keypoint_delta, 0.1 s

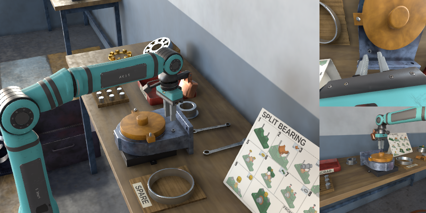R -2 894 1466, 0 100 0, -54 0 84, 27. Camera 1054, -2 50 86, 100 5 0

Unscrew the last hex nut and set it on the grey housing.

R470494524476500492526500507
